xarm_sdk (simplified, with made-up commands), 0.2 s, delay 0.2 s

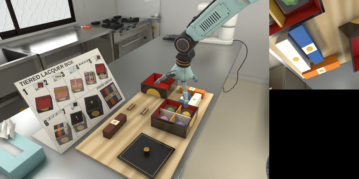R 408 -197 99, 8 -17 -98, 41 -89 19, 142, tips 0 -109 127, 95 55 129, -96 56 129. Base. Camera 317 577 553, 32 -80 -50, -94 -35 -4
arm.set_servo_cartesian([407.8, -197.1, 98.5, 169.1, 0.0, 24.6])
arm.set_gripper_position(850)
arm.move_thumb(0.0, -109.0, 127.0)
arm.move_index(95.0, 54.8, 129.0)
arm.move_middle(-95.7, 55.6, 128.7)
base.move(0.0, 0.0, 0.0)

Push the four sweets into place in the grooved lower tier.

arm.set_servo_cartesian([402.5, -205.6, 72.5, 169.0, 0.1, 24.6])
arm.move_thumb(0.0, -108.9, 127.1)
arm.move_index(95.1, 54.9, 128.9)
arm.move_middle(-95.6, 55.6, 128.8)
base.move(-0.1, 0.0, 0.0)
